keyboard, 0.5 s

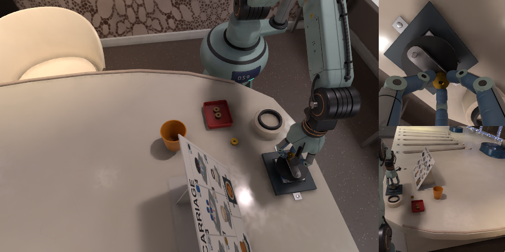R 314 657 316, 0 100 -1, -44 1 90, 21, tips 0 -19 147, 15 8 147, -17 10 147. Base. Camera 723, 0 84 54, 100 -1 0

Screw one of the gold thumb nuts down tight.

> z9 thumb 0 -4 1 index 6 4 0 middle -3 2 0
